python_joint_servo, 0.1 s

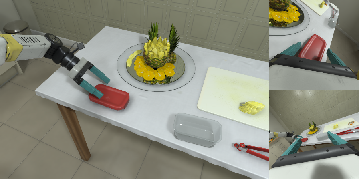R joints 79 30 2 120 76 84 34, 416 -486 268, 91 38 -14, 35 -91 -22, 110. L joints 2 80 -16 41 63 74 81, 809 28 55, 8 -78 -62, -93 -28 25, 110. Camera 328 -339 649, 63 29 -72, 41 -91 -1
right.servo_j([1.383, 0.526, 0.033, 2.086, 1.330, 1.466, 0.595])
right.gripper.move(0.110)
left.servo_j([0.041, 1.388, -0.286, 0.722, 1.102, 1.293, 1.407])
left.gripper.move(0.110)

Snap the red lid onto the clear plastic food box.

left.servo_j([0.043, 1.397, -0.277, 0.756, 1.097, 1.282, 1.351])
